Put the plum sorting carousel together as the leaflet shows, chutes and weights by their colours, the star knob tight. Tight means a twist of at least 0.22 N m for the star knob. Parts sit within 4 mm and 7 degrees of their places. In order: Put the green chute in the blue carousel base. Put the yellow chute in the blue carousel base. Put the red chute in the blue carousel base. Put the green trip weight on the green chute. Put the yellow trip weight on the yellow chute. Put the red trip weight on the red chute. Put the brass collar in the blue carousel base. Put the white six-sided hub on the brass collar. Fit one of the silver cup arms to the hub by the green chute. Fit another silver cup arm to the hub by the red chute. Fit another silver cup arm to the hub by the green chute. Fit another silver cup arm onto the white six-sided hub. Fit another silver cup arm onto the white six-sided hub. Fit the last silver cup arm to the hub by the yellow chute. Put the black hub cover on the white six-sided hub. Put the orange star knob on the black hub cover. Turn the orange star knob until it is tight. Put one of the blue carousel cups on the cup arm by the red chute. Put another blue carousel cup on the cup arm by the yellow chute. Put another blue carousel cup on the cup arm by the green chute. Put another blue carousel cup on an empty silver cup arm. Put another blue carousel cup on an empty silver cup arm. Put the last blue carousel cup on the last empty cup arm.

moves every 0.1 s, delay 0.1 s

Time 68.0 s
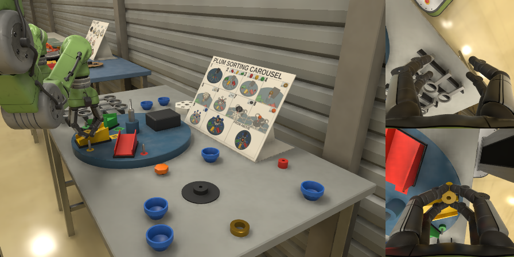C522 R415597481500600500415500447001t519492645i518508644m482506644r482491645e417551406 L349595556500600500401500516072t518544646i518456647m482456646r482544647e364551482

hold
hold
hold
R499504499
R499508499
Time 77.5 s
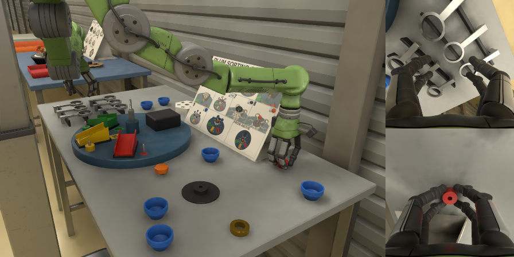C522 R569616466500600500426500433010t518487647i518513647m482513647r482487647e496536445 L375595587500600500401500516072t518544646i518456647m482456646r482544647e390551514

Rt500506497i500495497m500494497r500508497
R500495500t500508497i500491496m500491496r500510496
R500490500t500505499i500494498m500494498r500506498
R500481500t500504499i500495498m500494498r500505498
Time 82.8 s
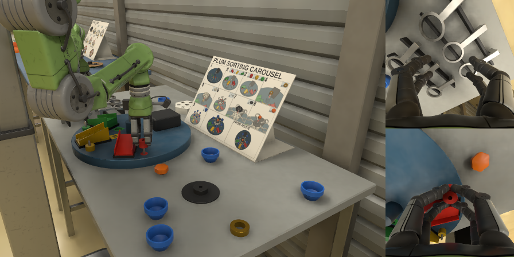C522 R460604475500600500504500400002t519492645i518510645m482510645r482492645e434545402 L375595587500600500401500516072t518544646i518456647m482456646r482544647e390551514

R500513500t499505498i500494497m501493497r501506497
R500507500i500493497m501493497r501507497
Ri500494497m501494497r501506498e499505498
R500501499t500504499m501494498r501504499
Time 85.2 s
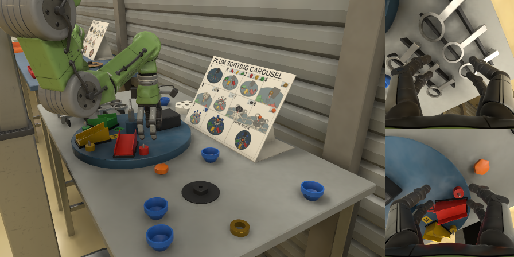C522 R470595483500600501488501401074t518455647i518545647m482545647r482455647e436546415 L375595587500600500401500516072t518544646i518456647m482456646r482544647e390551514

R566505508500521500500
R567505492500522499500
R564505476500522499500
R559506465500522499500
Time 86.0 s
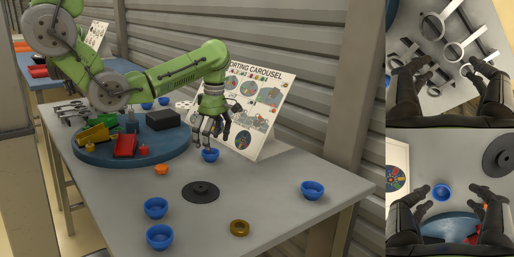C522 R518599463499600501432500427074t518455647i518545647m482545647r482455647e449548431 L375595587500600500401500516072t518544646i518456647m482456646r482544647e390551514

R528506436499522499500
R522506434499521499500
R515507431499522499500
R510506430499522499500
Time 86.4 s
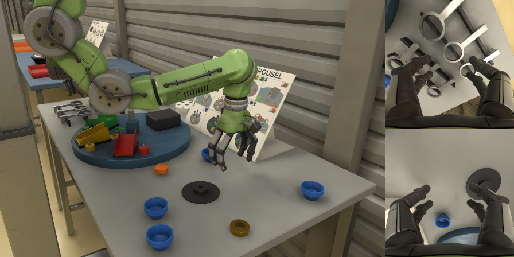C522 R528602436500600501413500451074t518455647i518545647m482545647r482455647e452549430 L375595587500600500401500516072t518544646i518456647m482456646r482544647e390551514

R503506431499522500500
R498506431498522500500
R492507433498521500500
R489506438499519500500
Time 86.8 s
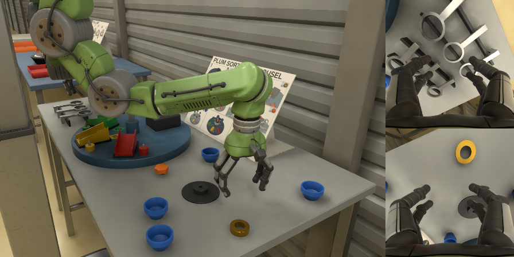C522 R528605408500600501402500480074t518455647i518545647m482545647r482455647e454550426 L375595587500600500401500516072t518544646i518456647m482456646r482544647e390551514

R489504452499515500500
R491503469498510500500
R495502485498505500500
hold
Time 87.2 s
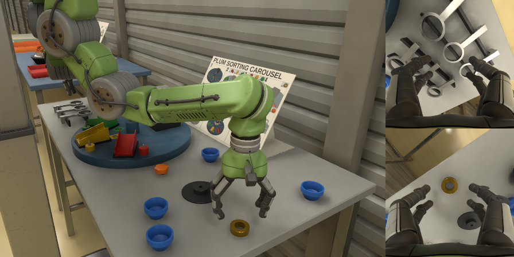C522 R525606393500600501400500496074t518455647i518545647m482545647r482455647e455550424 L375595587500600500401500516072t518544646i518456647m482456646r482544647e390551514

R499500500
hold
hold
R500507500t500502500i500498500m500498500r500502500
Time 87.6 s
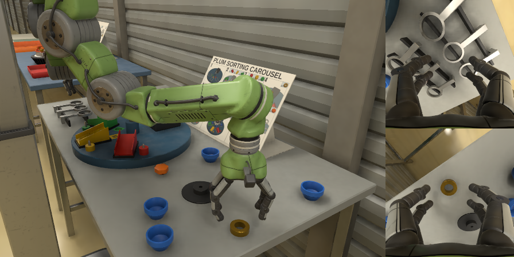C522 R525606393500600500400500496074t518455647i518545647m482545647r482455647e455550424 L375595587500600500401500516072t518544646i518456647m482456646r482544647e390551514

R501516500t500508500i500492500m500493500r500508500
R501523501t500512500i500488500m500488500r500512500
R500523500t500512500i500488500m500488500r500512500
R499517500t500512500i500488500m500488500r500512500
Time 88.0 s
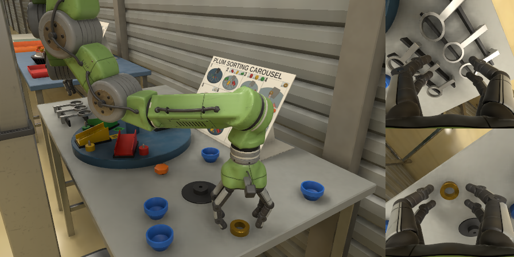C522 R525614394499600500400499496053t518466647i518535647m482535647r482465647e455552424 L375595587500600500401500516072t518544646i518456647m482456646r482544647e390551514

R499510500t500512500i500488500m500488500r500512500
Rt500512500i500488500m500487500r500512500
Rt500503499i500496499m500495499r500504499
Rt500506498i500491497m500490497r500509497
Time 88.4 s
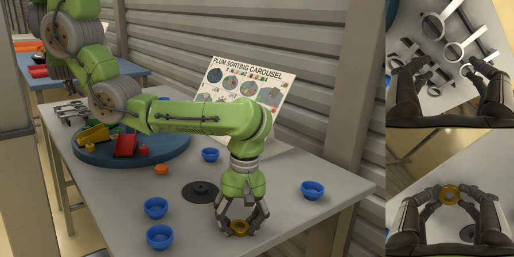C522 R525617394500600500400500496029t518478647i518523647m482523647r482477647e455552424 L375595587500600500401500516072t518544646i518456647m482456646r482544647e390551514

Rt500509496i500487495m500487495r500513495
R500495499t500508498i500490497m500490497r500510497
R500490499
R500482500i500491498
R499477500
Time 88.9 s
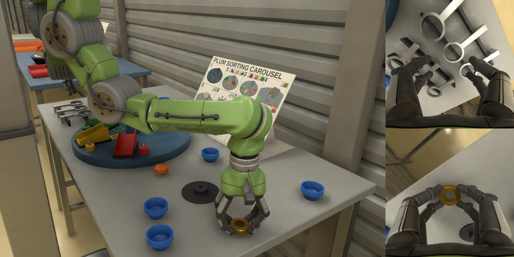C522 R526614394500600500400500496026t518479646i518521645m482520646r482479645e455552424 L375595587500600500401500516072t518544646i518456647m482456646r482544647e390551514

R499477500t500508497i500489496m500489496r500510497
R499481500t500509497i500487496m500488496r500512497
R500489500i500486495m500487495r500513496
Rt500509497m500487496
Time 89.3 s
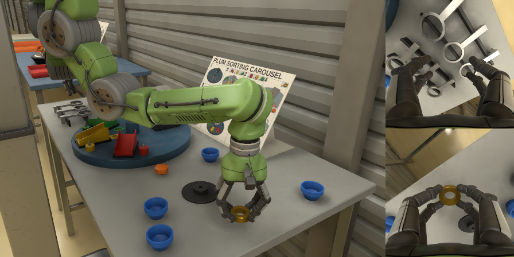C522 R525606394500600500400500496025t519480646i518521645m482520645r482480645e455550424 L375595587500600500401500516072t518544646i518456647m482456646r482544647e390551514

hold
hold
R502497508500501500500
R505495518
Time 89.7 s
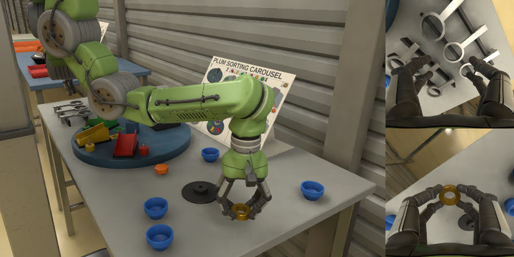C522 R526606394500600500400500496025t519480646i518521645m482520645r482480645e455550424 L375595587500600500401500516072t518544646i518456647m482456646r482544647e390551514

R510492535500502500500
R513489550500503500500
R512487561501504500500
R509487565501504500500
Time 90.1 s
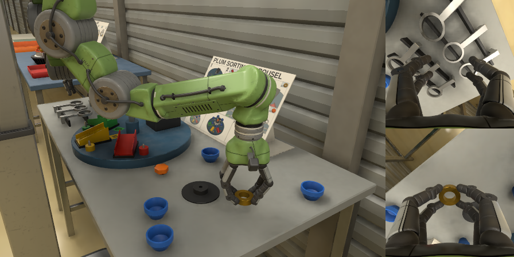C522 R530602410500600499400500500025t519480646i518521645m482519645r482480645e456550427 L375595587500600500401500516072t518544646i518456647m482456646r482544647e390551514

R504486567501504499500
R499485567501504499500
R492486567501504500500
R488486566501504500500
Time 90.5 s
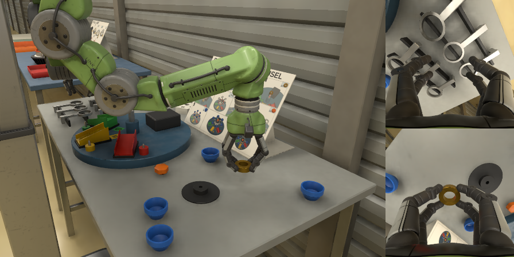C522 R531597438500600499400501506025t519480646i518521645m482519645r482480645e456549431 L375595587500600500401500516072t518544646i518456647m482456646r482544647e390551514

R483487565501504500500
R478486563501504500500
R472486561501504501500
R468486559502504501500
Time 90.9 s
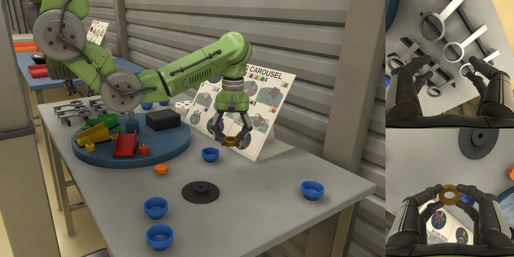C522 R524592465501600499401501511025t519480646i518521645m482519645r482480645e455548435 L375595587500600500401500516072t518544646i518456647m482456646r482544647e390551514

R463486557502503500500
R459486554501503500500i501487496m501489497r501513496
R454486550501504501500e493490508 Le500501500
R451486546501504501500e492485507 Le500502500
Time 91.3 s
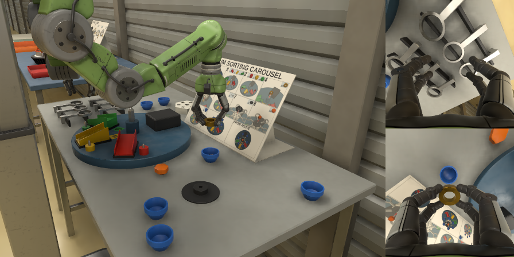C522 R508586488501600499401501516025t519480646i518521645m482519646r482480645e453547439 L375595587500600500401500516072t518544646i518456647m482456646r482544647e390551514

R447486542501504501500
R444487538501504501500
R441487533501504501500
R439486529501504501500t499509497i501486496m501488496r501512496
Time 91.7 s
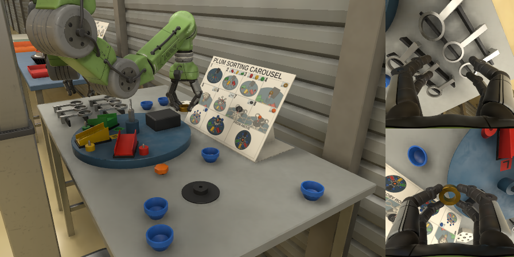C522 R486581505501600500402501522025t519480646i518521646m482520646r482480645e450543442 L375595587500600500401500516072t518544646i518456647m482456646r482544647e390551514

R437486524501504501500
R436487519501504501500
R436489513501503501500
R440491508500503501500
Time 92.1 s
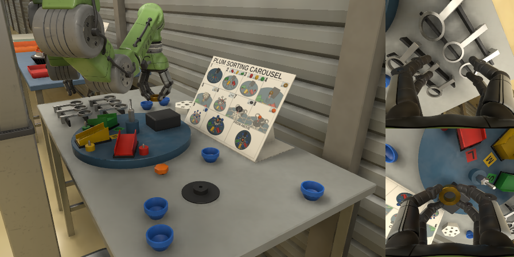C522 R460576515501600500404501528025t519480646i518521646m482520646r482480645e446541444 L375595587500600500401500516072t518544646i518456647m482456646r482544647e390551514

R454495504500503501500
R470498501i501486496m501488496r501512496
R486499499i501486496m501488496r501512496
Ri501486495m501488496r501512496
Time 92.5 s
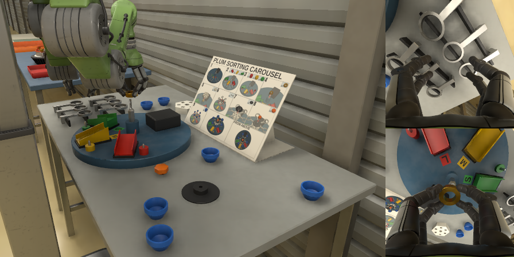C522 R443574517501600500405501531025t519480646i518521646m482520646r482480645e443540445 L375595587500600500401500516072t518544646i518456647m482456646r482544647e390551514

Ri501486495m501488496r501512496
Ri501486495m501488496r501512496
Ri501486495m501488496r501512496
Ri501486495m501488496r501512496
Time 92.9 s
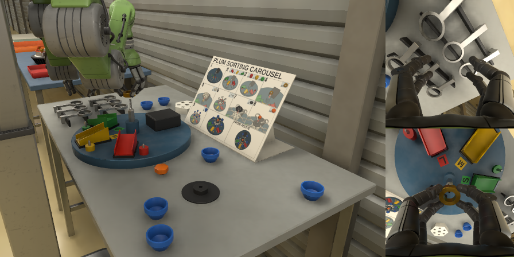C522 R443574517500600500405500531024t519480646i518521646m482519646r482480645e443540445 L375595587500600500401500516072t518544646i518456647m482456646r482544647e390551514

Ri501486495m501488496r501512496
Ri501486495m501488496r501512496
R500499499i501486495m502489496r501512496
Ri502486495m502489496r502512496
Ri502486495m502489496r502512496
Ri502486495m502489496r502512496
Ri502486495m502489496r502512496
Ri502486495m502489496r502512496
Ri502486495m502489496r502512496
Ri502486495m502489496r502512496
Ri502486495m502489496r502512496
Ri502486495m502489496r502512496
R501501499i502486495m502489496r502512496
R501504499i502486495m502489496r502512496
R501512499i502486495m502489496r502512496e500505497
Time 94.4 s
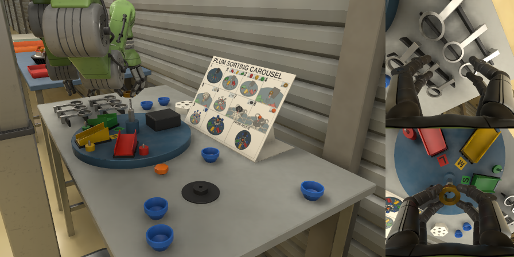C522 R443575517500600500405500531024t519480646i518521646m482519646r482480645e443540445 L375595587500600500401500516072t518544646i518456647m482456646r482544647e390551514

R501525499i502486495m502489496r502512496e500509494
R501532499i502486495m502489496r502512496
R500530499i502486495m502489496r502512496
R500526499i502486495m502489496r502512496
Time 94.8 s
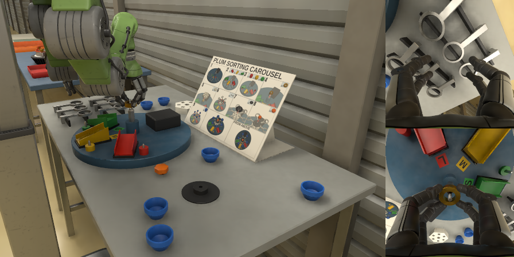C522 R443586517500600500405500531024t519480646i518521646m482519646r482480645e443545443 L375595587500600500401500516072t518544646i518456647m482456646r482544647e390552514

R500526499i502486495m502489496r502512496
R500524499i502486495m502489496r502512496
R500521498t499510496i502486495m502489496r502512496
R500514498i502486495m502489496r502512496
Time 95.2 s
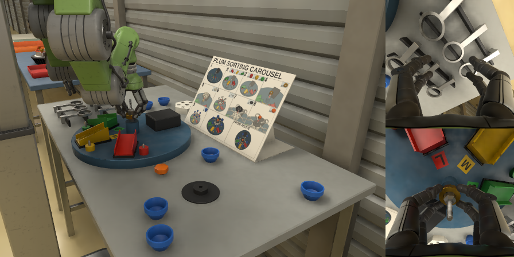C522 R443597517500600500405500531024t519480646i518521646m482519646r482480645e443550442 L375595587500600500401500516072t518544646i518456647m482456646r482544647e390552514

Ri502486495m502489496r502512496
R500500499i502486495m502489497r502512496
Ri502486495m502489497r502512496
Ri502486495m502489497r502512496
Rt499505498i501493497m501494498r501506498
Rt500499500i500499500m500499500r500501500
R500499499i500501500m500501500r500499500
Rt500499500i500501500m500502500r500499500
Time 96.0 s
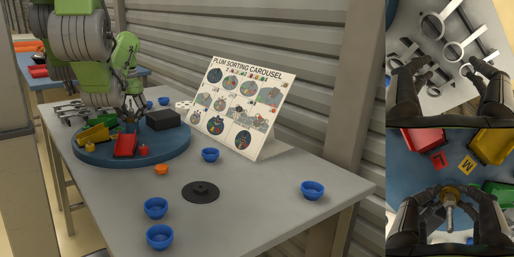C522 R443598517500600500405500531027t519478646i518522646m482520646r482479646e443551441 L375595587500600500401500516072t518544646i518456647m482456646r482544647e390552514

Rt500498500i500502500m500502500r500498500
Rt500498500i500502500m500503500r500497500
Rt500490500i500509500m500510500r500490500
Rt500490500i500510500m500511500r500489500
hold
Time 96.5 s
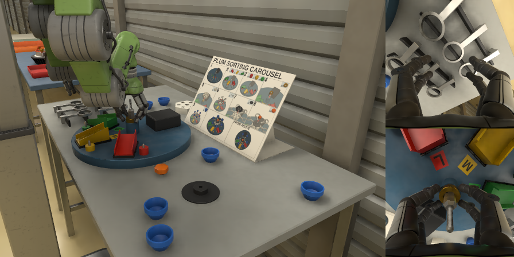C522 R443598517500600500405500531043t519470646i518529646m482529646r482471646e443551441 L375595587500600500401500516072t518544646i518456647m482456646r482544647e390552514

hold
R500491499t500499501r500498501 L508500502500502500500t500502501i500498500m500498501r500502500
R501480498i500501501 L518501507500504500500t500507501i500492500m500492501r500507500
R506463495m500501500 L534502513500508500500t500513500i500487500m500487500r500513500
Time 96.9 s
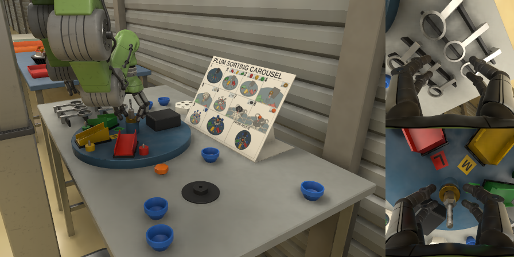C522 R443594517500600500405500531051t519466647i518534646m482533646r482466647e443549442 L378595588500600500402500519076t518547647i518454647m482454647r482546647e390552515

R511451491e502473499 L548503518500511500500t500516500i500483500m500484500r500517500e500502507
R517452487500501500500 L559504519501513500500t500517500i500482500m500482500r500518500
R523465482 L564504518501513499500t500515501i500481500m500482500r500518500
R535485472499501500500 L567505515500514499500i500487499
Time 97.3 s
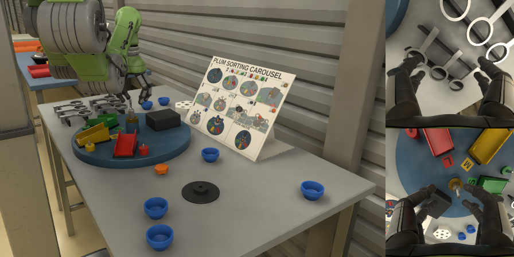C522 R450577512500600501405500532051t519467647i518534647m482534646r482466647e444540439 L400598596499600500406499535119t518568647i518432647m482432647r482568647e392552522

R545500463499501500500 L567503512500514499500t500508499
R550511457 L568503508501514498500t500503499
R550515454499501500500 L568503506501515498500
R547516453499502499500 L568504503500515499500
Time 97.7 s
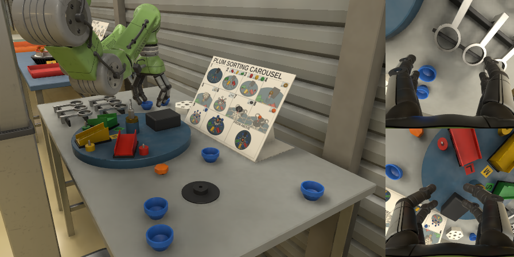C522 R470579496499600501405499533051t519467647i518534647m482534646r482466647e443540428 L428600601499600500415499553126t518574647i518426646m482426647r482574647e399551532

R542514455 L568504501500514499500
R531511465499501499500 L568504499501514498500
R519508477e491486492 L568503497501514498500e516497509
R509504488 L568503495501514498500
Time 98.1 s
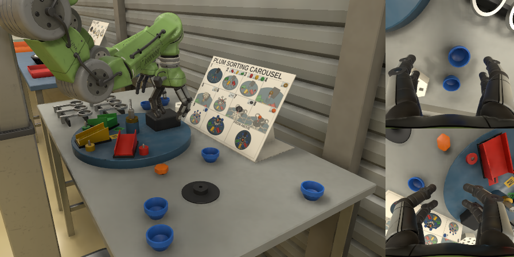C522 R483583482499600501406499534051t519467647i518534647m482534646r482466647e438539422 L457602601499600500428499569126t518574647i518426646m482426647r482574647e411549540

L567504494500514499500
L565504494500514499500
L559503495500513499500
L545501497500509498500
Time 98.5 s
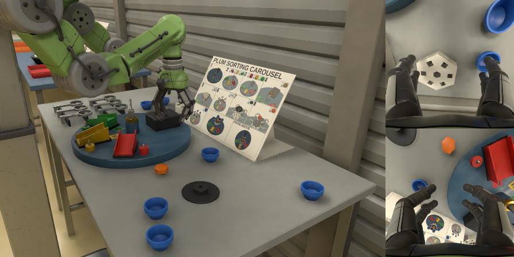C522 R484584481500600500406500534051t519467647i518534647m482534646r482466647e438537422 L483604599498600500443499582126t518574647i518426646m482426647r482574647e427541547

L529500498501506498500
L513500499
hold
L499499500500500499500
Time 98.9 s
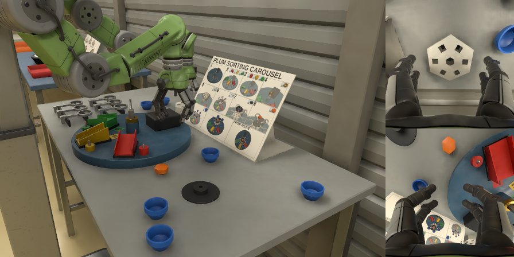C522 R484584481500600500406500534051t519467647i518534647m482534646r482466647e437537421 L491604599500600500447500585126t518574647i518426646m482426647r482574647e433538548

hold
L499499499
L499499499
hold
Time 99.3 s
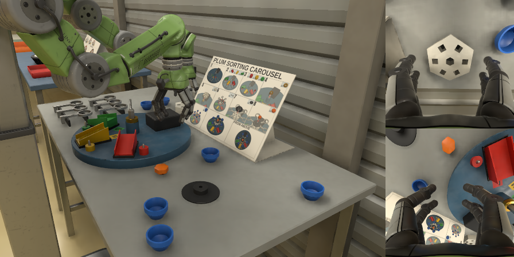C522 R484584481500600500406500534051t519467647i518534647m482534646r482466647e437537422 L491604599500600500447500585126t518574647i518426646m482426647r482574647e432538548

hold
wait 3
R499500500
hold
hold
